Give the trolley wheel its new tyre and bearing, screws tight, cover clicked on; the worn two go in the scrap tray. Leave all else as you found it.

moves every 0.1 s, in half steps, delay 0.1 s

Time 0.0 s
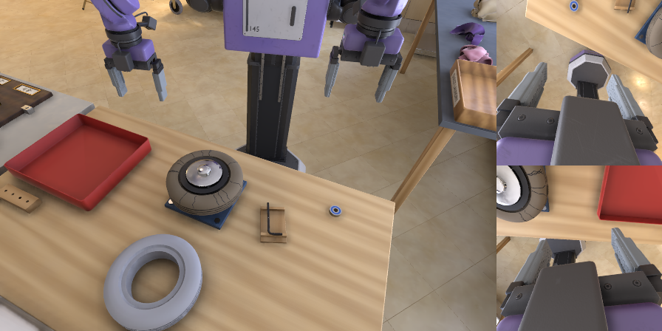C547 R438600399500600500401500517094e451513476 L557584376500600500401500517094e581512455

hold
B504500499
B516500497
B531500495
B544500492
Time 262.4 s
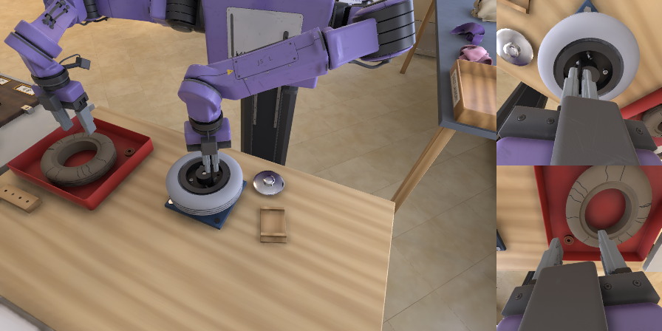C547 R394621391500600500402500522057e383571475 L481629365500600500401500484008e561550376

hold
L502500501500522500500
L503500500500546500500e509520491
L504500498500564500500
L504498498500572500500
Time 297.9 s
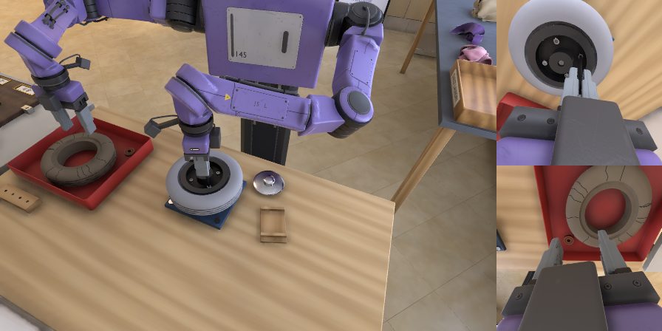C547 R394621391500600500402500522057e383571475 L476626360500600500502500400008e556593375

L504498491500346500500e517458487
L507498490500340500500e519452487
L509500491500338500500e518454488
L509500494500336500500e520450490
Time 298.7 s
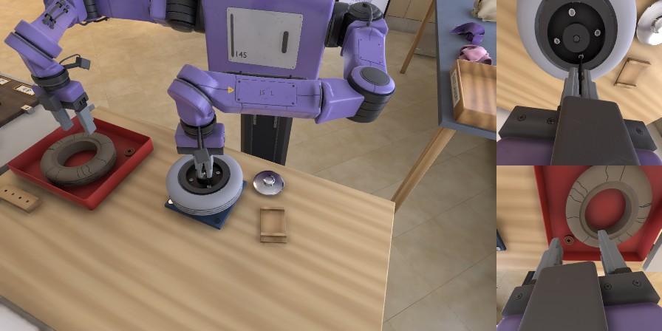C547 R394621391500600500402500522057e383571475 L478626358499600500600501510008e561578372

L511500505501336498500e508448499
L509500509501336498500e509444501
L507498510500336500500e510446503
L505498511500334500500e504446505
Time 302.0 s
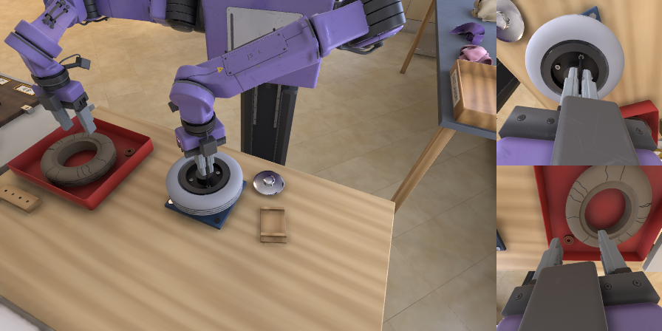C547 R393621391500600500402500522057e383571475 L477628363500600500411500454008e555545379

L511498498500654500500e533554472
L512500497500660500500e530558472
L511500495500662500500e526556477
L510500493500664500500e521554481
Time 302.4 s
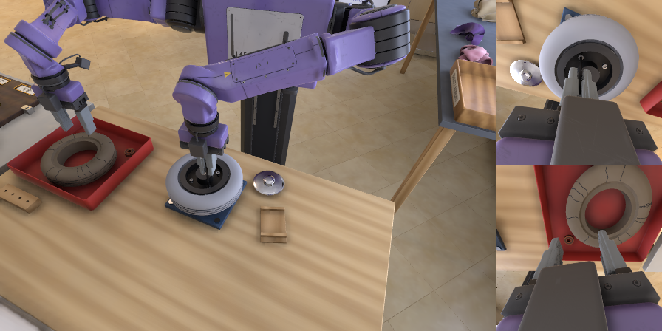C547 R394621391500600500402500522057e383571475 L479628362500600500406500534008e560552375

L507500490500664500500e519556484
L505500489500664500500e512556487
L503500490500664500500e505558489
L501500488499664502500e509558491
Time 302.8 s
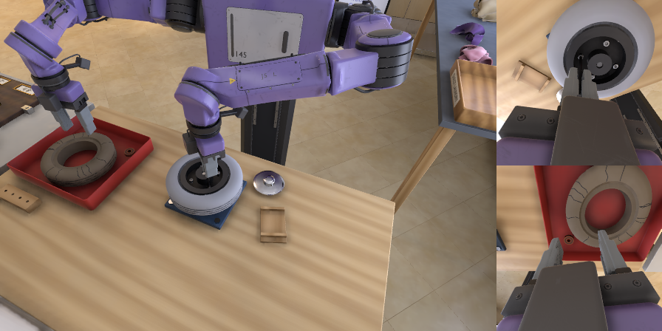C547 R394621391500600500402500522057e383571475 L480628361500600500468500595008e563561372

L498500489499664502500e502556494
L495500489499664502500e495554497
Re500500500 L494500491497664500500e493554500
L492500494500664500500e489552502
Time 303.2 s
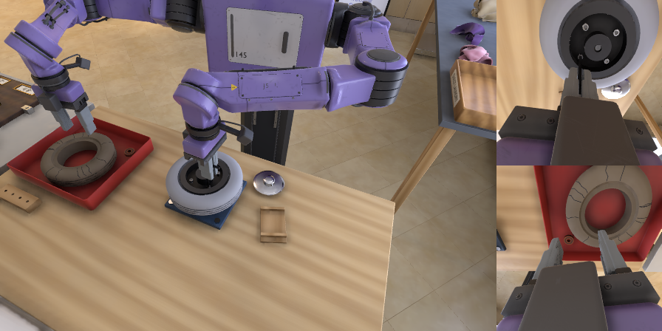C547 R394621391500600500402500522057e383571475 L480628359500600500554500584008e563570371

L491500496500664500500e488550503
L490500497500664500500e484550506
L489502502499664502500e485550507
L490502503499664502500e487550508
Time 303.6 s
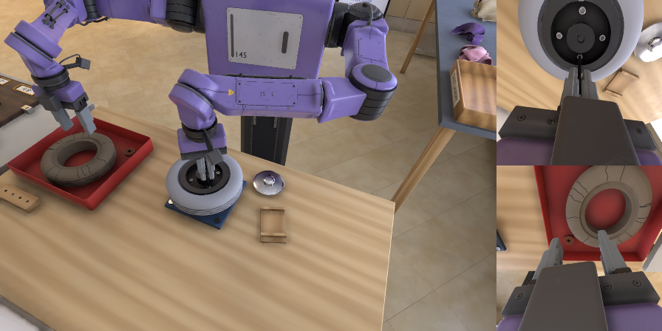C547 R394621391500600500402500522057e383571475 L478627358500600500599500511008e561578372

L491502506500664500500e486546510
L493502507500664500500e485548511
L494502508500664500500e483550513
L496502509500664500500e488548513
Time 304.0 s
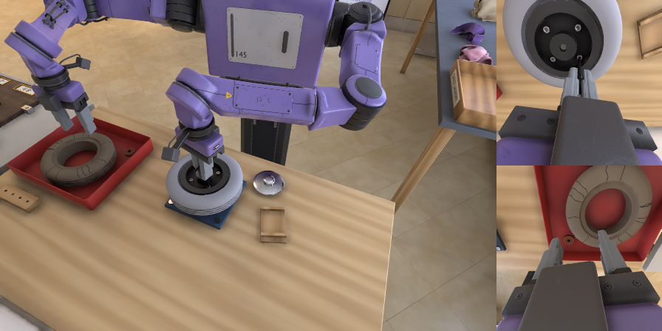C547 R394621391500600500402500522057e383571475 L477627359500600500571500430008e559585373

L497500510500656500500e488544513
L500494507500616500500
L499488504500560500500
L501486498500480500500
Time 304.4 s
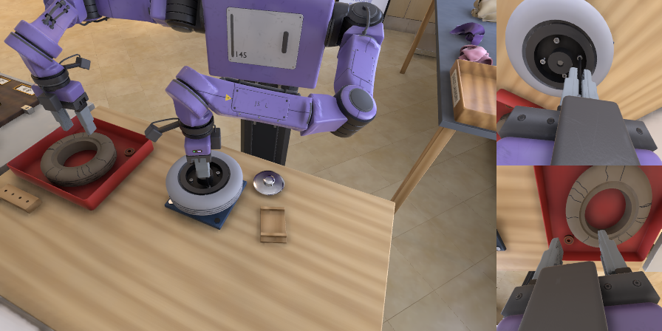C547 R394621391500600500402500522057e383571475 L477627360500600500503500400008e557592375

L501488496500412500500e506470492
L503496492500368500500e513462489
L504498491502348501500e511458488
L507500490502340501500e514454488
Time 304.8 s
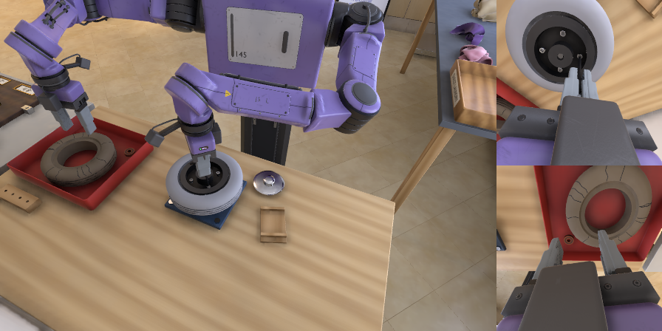C547 R394621391500600500402500522057e383571475 L477626360500600500544500410008e558589374

L507498493502338501500e515452489
L509500494500336500500e514450490
L510500497500336500500e513450492
L511500498500336500500e515448493
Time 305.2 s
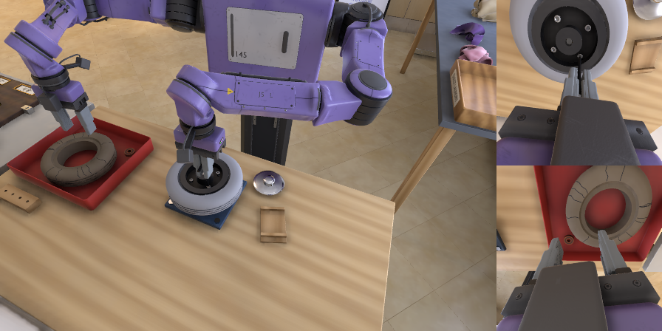C547 R394621391500600500402500522057e383571475 L478626359500600500597500476008e560581372

Re500500500 L512498501500336500500e515448496
L512498504502336501500e512446497
L511498505502336501500e508446499
L510498507502334501500e512448501
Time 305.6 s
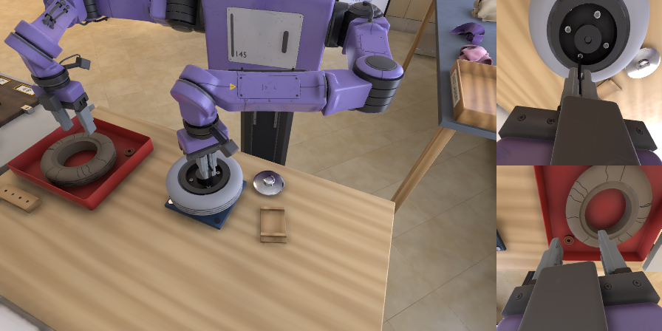C547 R394621391500600500402500522057e383571475 L479626359500600500579501561008e562573371

L507500507501334498500e504444505
L505500511503336500500e498446506
L502500511501336498500e496446509
L499498512500336500500e492444511
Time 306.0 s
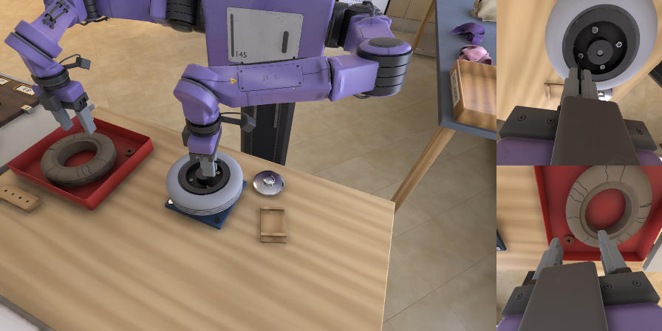C547 R394621391500600500402500522057e383571475 L480626360500600500502500600008e563565372

L497498510500336500500e490442515
L496498509500336500500e484440518
L493500510500336500500e482442522
L490500507502336501500e475444524
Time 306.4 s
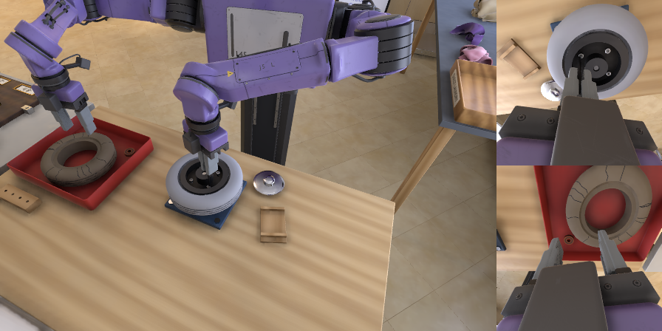C547 R394621391500600500402500522057e383571475 L480626362500600500424500564008e562556374

L489500505500336500500e473446527
L490498500500336500500e469446529
L488498499500342500500e468452531
L492498497500384500500
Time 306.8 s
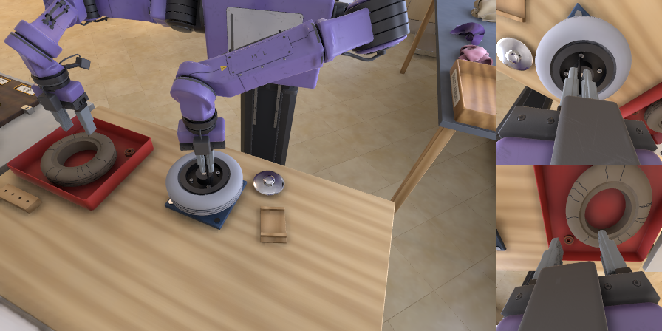C547 R394621391500600500402500522057e383571475 L478626363500600500402500481008e557547378

L496500499500432500500
hold
hold
hold
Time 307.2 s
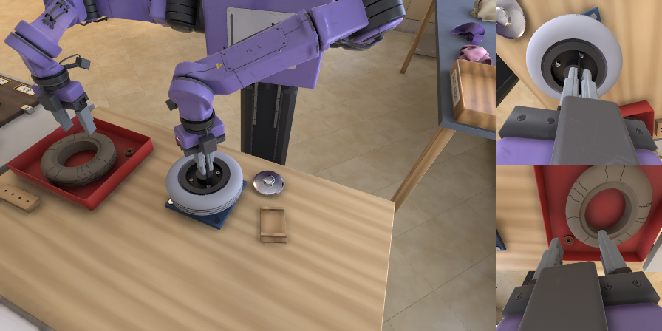C547 R393621391500600500402500522057e383571475 L477626362500600500417500444008e554543381

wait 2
L500500497
L499502494
L501508496
L500512497
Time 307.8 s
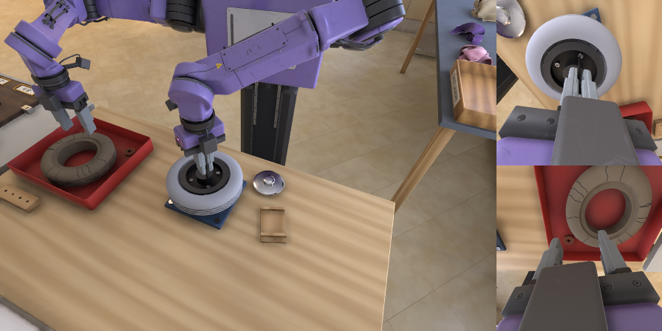C547 R394621391500600500402500522057e383571475 L477626362500600500417500444008e554543381

L500512500
hold
hold
hold
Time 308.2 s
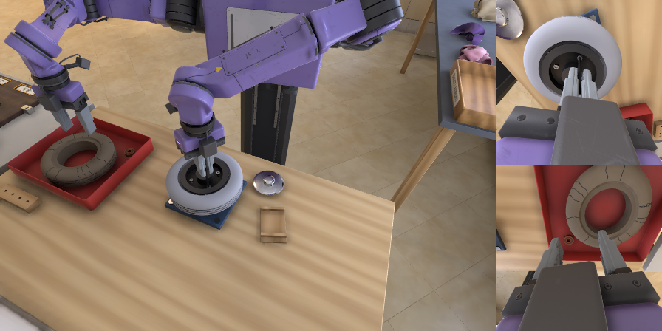C547 R394621391500600500402500522057e383571475 L477628362500600500417500444008e554544381

hold
L503500502500550500500e514516488
L506500502500600500500
L509500501500640500500e533544472
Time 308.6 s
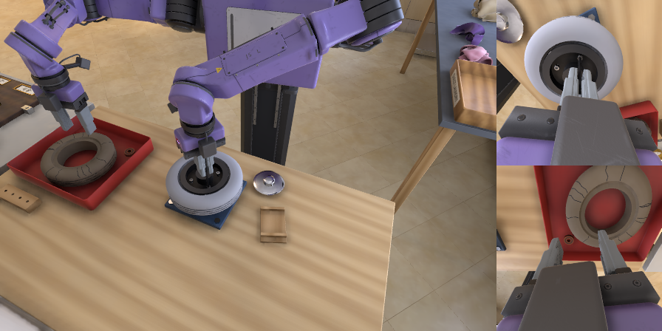C547 R393621391500600500402500522057e383571475 L477628362500600500411500454008e554544380

L510500500500654500500e534552470
L511500498500660500500e533556472
L510500497500662500500e527556475
L509500494500664500500e525556479
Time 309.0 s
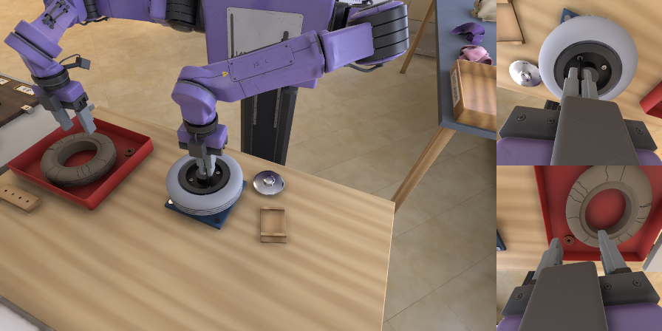C547 R394621391500600500402500522057e383571475 L479628362500600500406500535008e559551376

L507500493500664500500e520554482
L506500492500664500500e513556485
L504500491500664500500e514558488
L501500491500664500500e507558490
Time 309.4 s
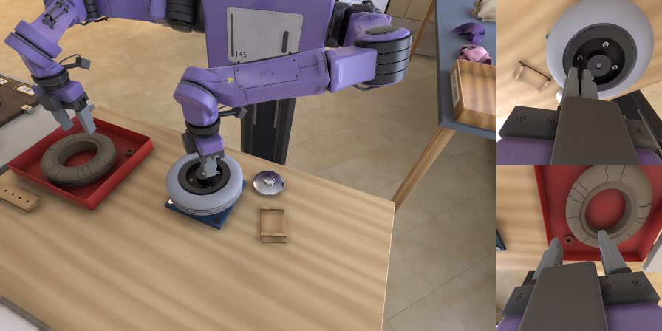C547 R394621391500600500402500522057e383571475 L480628361500600500468500595008e562560373

L500500490500664500500e505554493
L499500492499664502500e499556494
L496500492499664502500
L495500494499664502500e493554500
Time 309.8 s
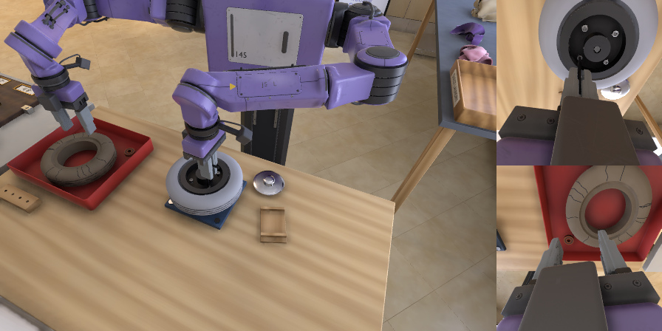C547 R393621391500600500402500522057e383571475 L480628359500600500554500584008e563569371

L493500495500664500500e493554503
L492502497500664500500e485552504
L491502499500664500500e488552506
L492502501499664502500e488548506
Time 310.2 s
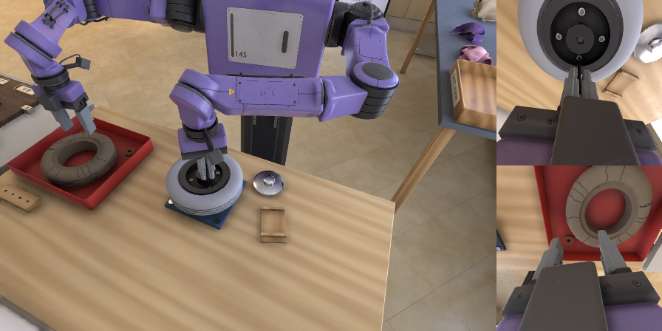C547 R394621391500600500402500522057e383571475 L479628359500600500599500511008e562577371

L492502504499664502500e487548508
L494502505500664500500e486546510
L493502507500664500500e483550513
L494502508500664500500e486546512
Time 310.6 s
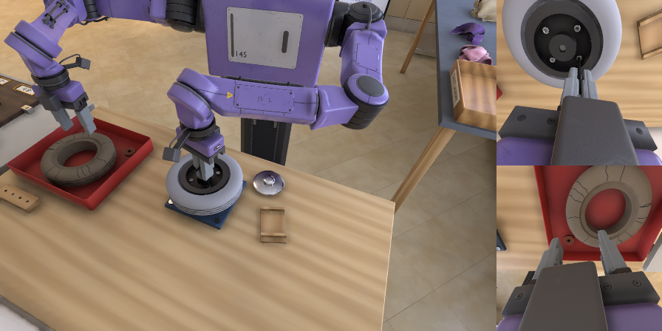C547 R394621391500600500402500522057e383571475 L477628359500600500571500430008e560584373

L497500508500656500500e488546513
L500494507500616500500
L499488504500560500500
L500486500500480500500
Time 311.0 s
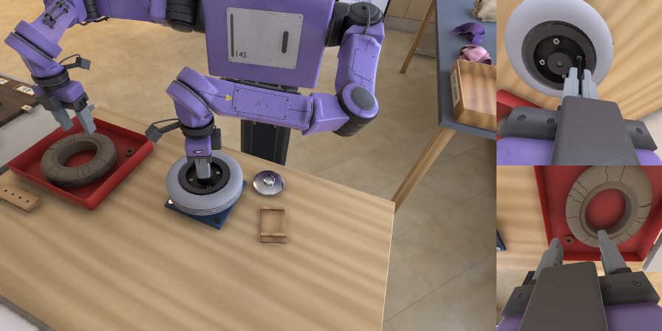C547 R393621391500600500402500522057e383571475 L477628360500600500502500400008e558591374

L501490496500412500500e509468491
L503496492500366500500e511456488
L506498492502346501500e511456488
L506498492502340501500e515452489
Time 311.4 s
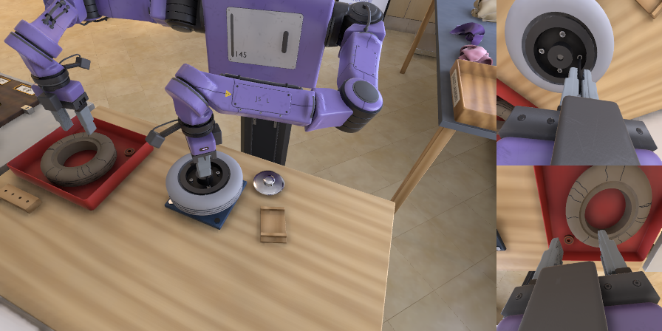C547 R394621391500600500402500522057e383571475 L477626360500600500544500410008e558588373

L509498494500338500500e514454490
L510498497500336500500e516452492
L508498499500336500500e515450493
L510500500500336500500
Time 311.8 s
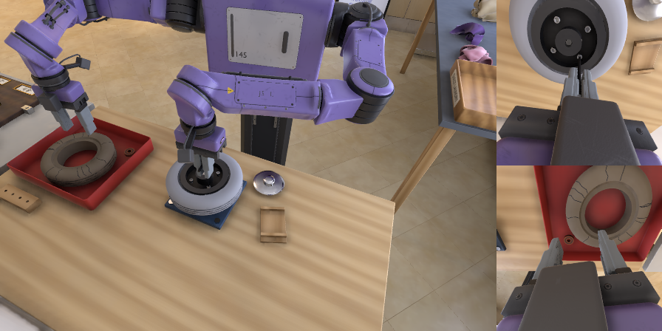C547 R394621391500600500402500522057e383571475 L478626359500600500597500477008e560580372

L510500500500336500500e510448497
L509500504500336500500e508452499
L508498506502336501500e507450500
L507498507502336501500e503446502
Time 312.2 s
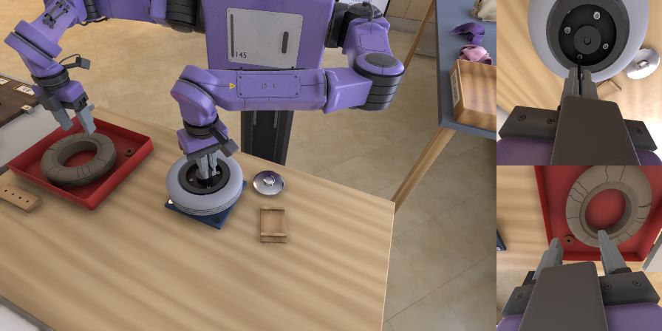C547 R394621391500600500402500522057e383571475 L479626359500600500579500561008e562572371

L504498508502336501500e501444506
L503500510503336500500e497446508
L500500510501336498500e492444511
L499500509500336500500e491444513
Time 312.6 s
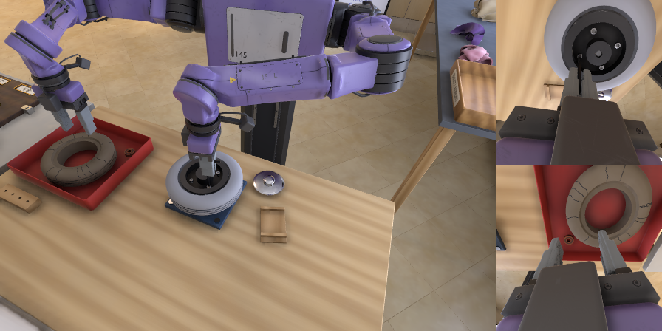C547 R394621391500600500402500522057e383571475 L480626360500600500502500600008e563564372

L497498508500336500500e486442517
L494498508500336500500e483442520
L494498505500334500500e479444522
L492498504500334500500e477444525
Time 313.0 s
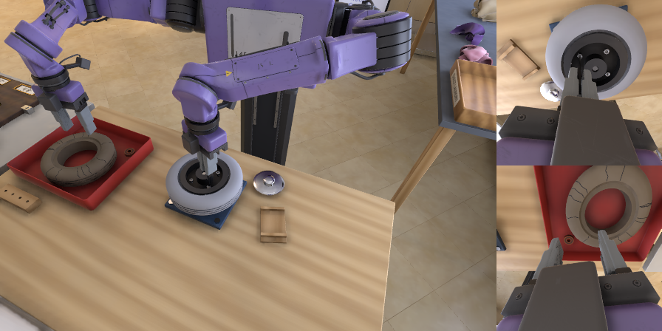C547 R394621391500600500402500522057e383571475 L479626362500600500424500565008e561555374

L492500501500336500500e473446527
L491500499500336500500
L491500496500344500500e469452532
L492498497500384500500e477466525
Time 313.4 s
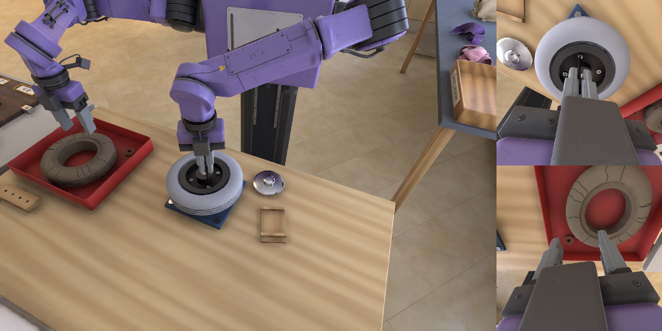C547 R394621391500600500402500522057e383571475 L478626362500600500402500481008e556546378

hold
hold
hold
hold
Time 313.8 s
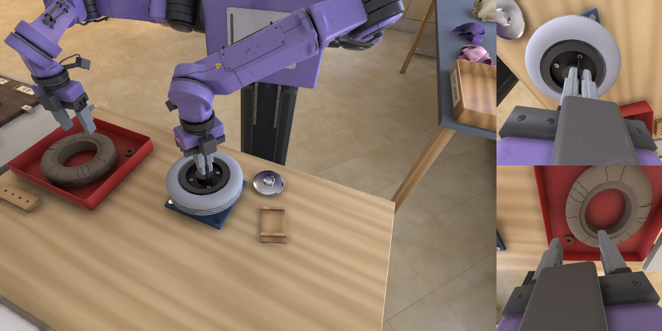C547 R394621391500600500402500522057e383571475 L477626362500600500417500445008e553542381

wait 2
L501502498
L501504498
L501510498
L501516498
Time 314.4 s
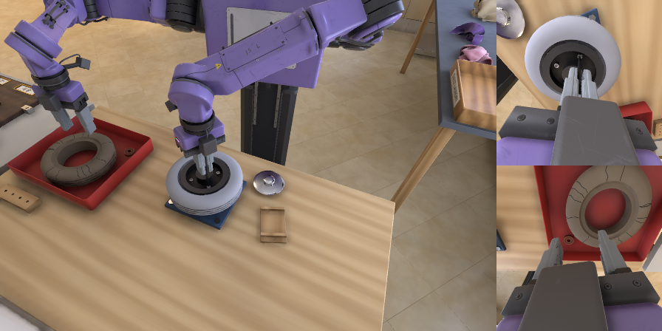C547 R394621391500600500402500522057e383571475 L477626362500600500417500444008e553542381

hold
hold
hold
L504502501499548502500
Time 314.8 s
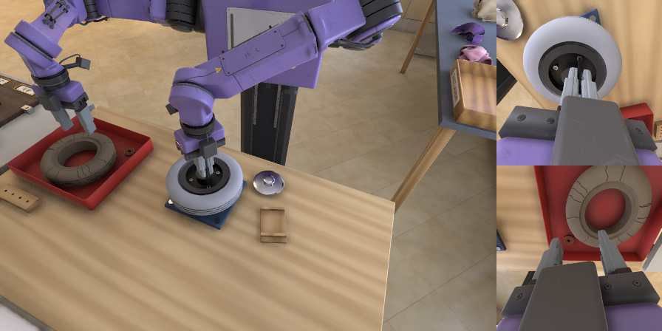C547 R394621391500600500402500522057e383571475 L477628361500600500417500444008e553543381

L506500502499598502500e524530477
L509500501500638500500
L510500500500656500500e533554467
L510500500500662500500e531554471
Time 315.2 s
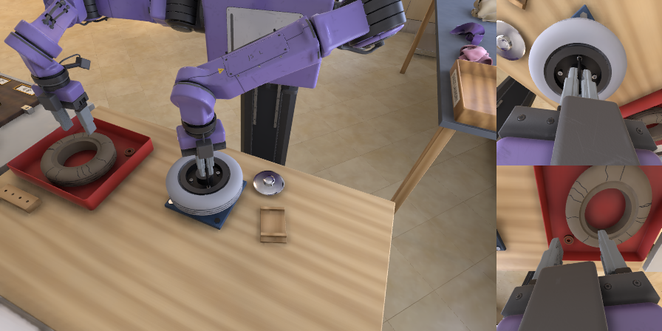C547 R393621391500600500402500522057e383571475 L478628362500600500402500480008e556546379

L508500499500664500500e527558473
L508500496500664500500
L506500495500664500500e520560480
L506500492500664500500e517558483
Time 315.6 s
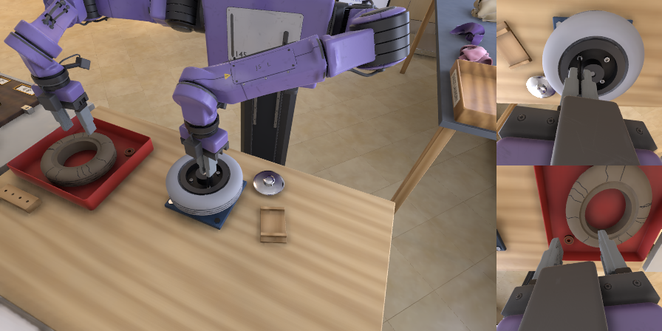C547 R394621391500600500402500522057e383571475 L479628362500600500423500563008e560554374

L503500492499664502500e513560485
L501500491499664502500e508556489
L499500492499664502500e506556492
L499500492497664500500
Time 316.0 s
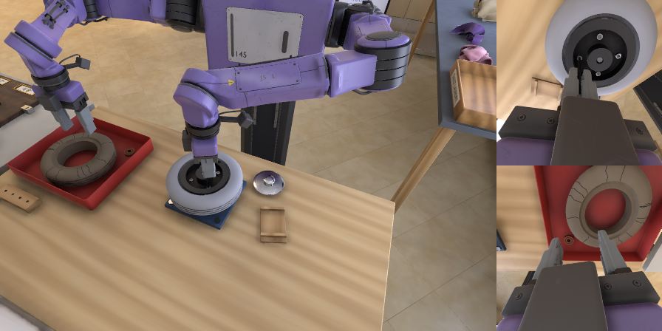C547 R394621391500600500402500522057e383571475 L480628360500600501501499600008e563563372

L496500492499664502500e498552496
L495500494500664500500e495554497
L493500495500664500500e494556501
L492500497500664500500e490552503
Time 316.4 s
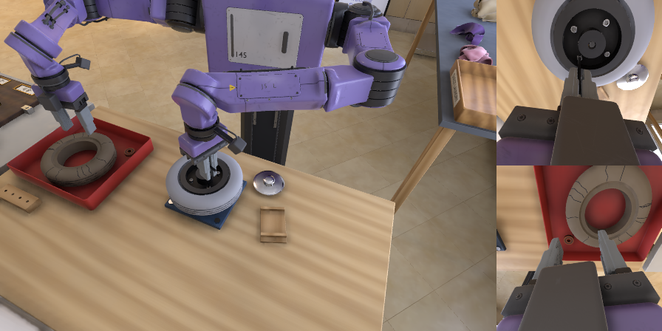C547 R393621391500600500402500522057e383571475 L479628359500600500578500562008e562571371

L493500500499664502500e488552503
L492500501499664502500
L493502503499664502500e493550507
L495502504500664500500e486552510
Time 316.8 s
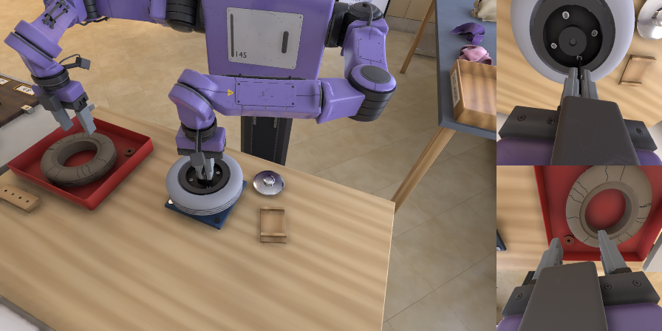C547 R394621391500600500402500522057e383571475 L478628359500600500598500478008e561579372

L495502507500664500500
L495502507500664500500e486548512
L497500508500656500500e486544512
L498494506500616500500
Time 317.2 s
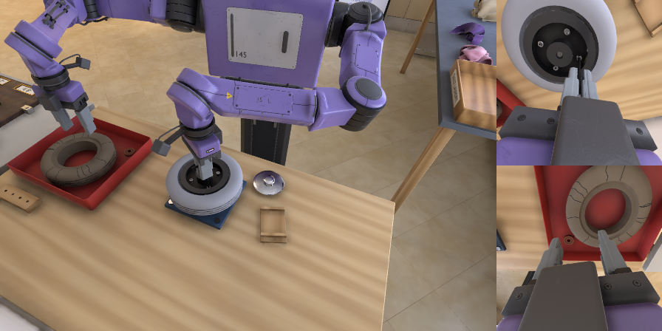C547 R394621391500600500402500522057e383571475 L477628360500600500544500410008e559587373

L500488503500558500500
L500486500500480500500
L502490497500412500500e504466491
L505496493500368500500e510462490
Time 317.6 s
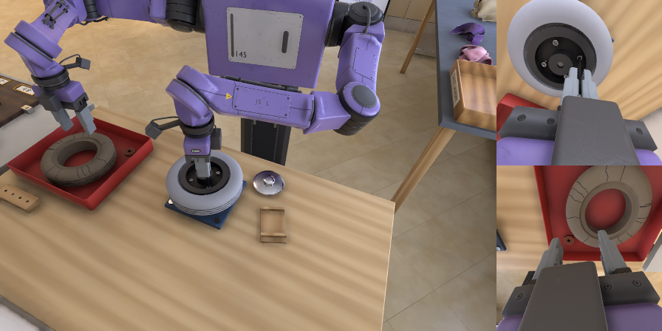C547 R394621391500600500402500522057e383571475 L477627360500600500503500400008e558589374

L505498493500348500500e514458490
L506498492500340500500e514452490
L506498495500338500500e513454492
L508498496500336500500e515452493
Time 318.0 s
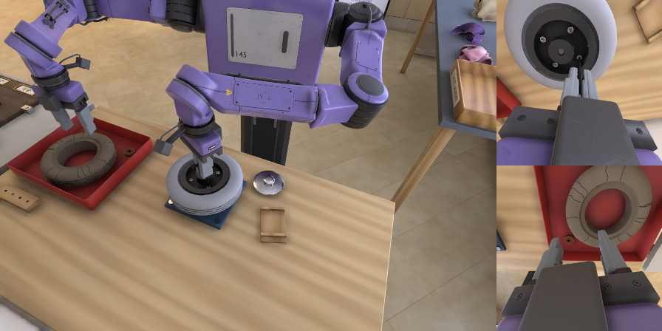C547 R394621391500600500402500522057e383571475 L477626359500600500570500429008e560583372

L508500499500336500500e516450494
L510500500500336500500
L509500501502336501500e514448498
L507498505502336501500e510450500
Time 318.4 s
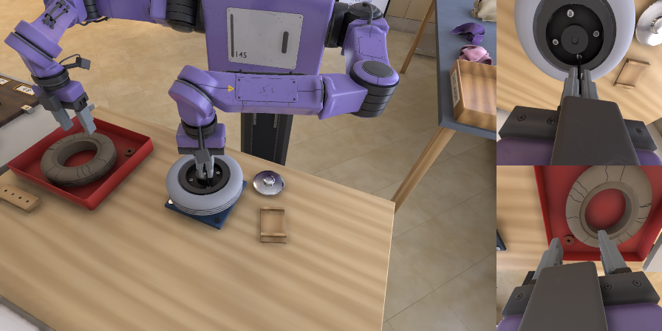C547 R394621391500600500402500522057e383571475 L479626359500600500600500510008e562575371

L505498506502336501500e506450502
L505500506501334498500e504446505
L504500508501334498500e500446507
L501500508500336500500e496444509
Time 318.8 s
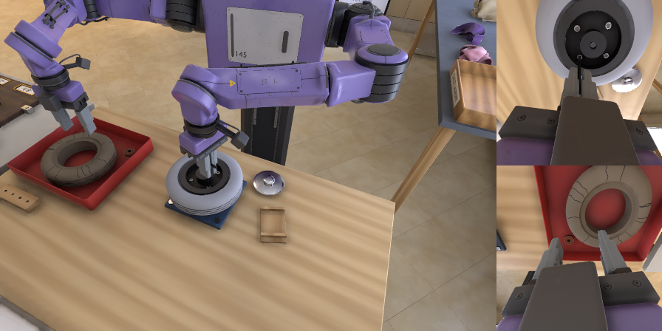C547 R394621391500600500402500522057e383571475 L480626360500600500555500584008e563567371

L501498508500336500500
L500498507500336500500e490444515
L498498506500336500500
L495500507502336501500e482448519
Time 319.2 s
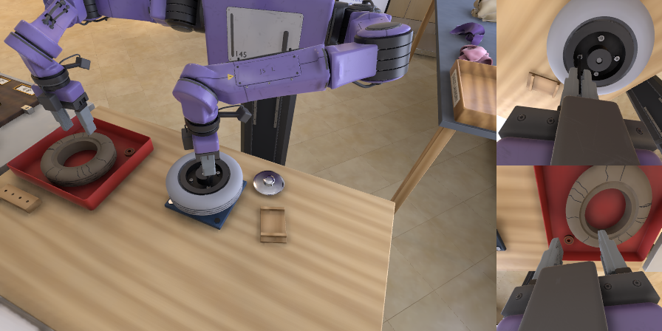C547 R394621391500600500402500522057e383571475 L480626361500600500469500595008e562557373

L494498505502336501500e476446523
L493500503502336501500e474448526
L493498500500336500500e472448529
L491498499500336500500
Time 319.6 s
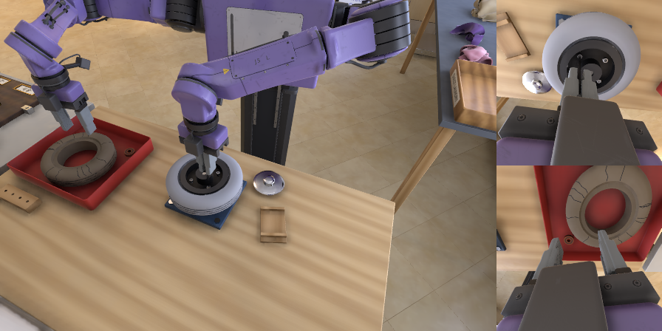C547 R394621391500600500402500522057e383571475 L479626362500600500407500536008e558549377

L492498497500344500500e467452533
L495500497500384500500e475468524
hold
hold
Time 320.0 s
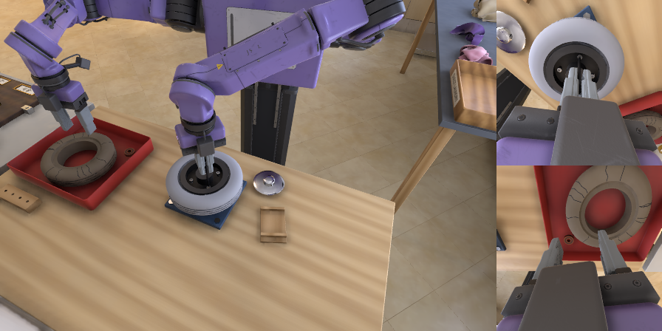C547 R393621391500600500402500522057e383571475 L477626362500600500411500455008e554541382

hold
hold
hold
hold
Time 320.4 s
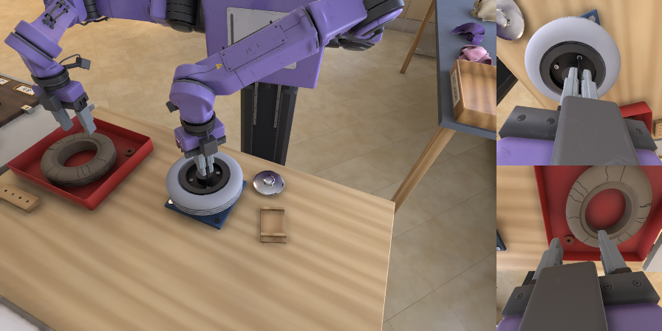C547 R394621391500600500402500522057e383571475 L477626361500600500417500444008e553541382

L500506500
L500512500
L500512500
L500508500
hold
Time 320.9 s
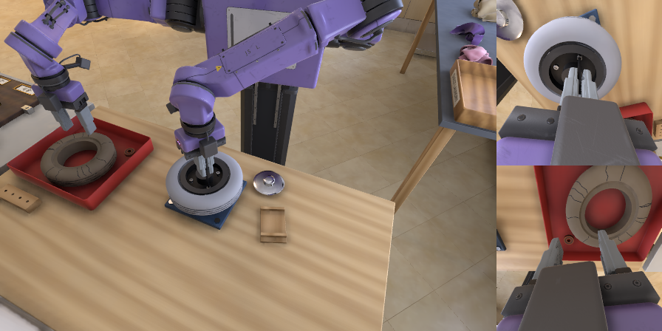C547 R394621391500600500402500522057e383571475 L477628361500600500417500445008e553541382

L502502501500498500500
hold
hold
L503500502500548500500
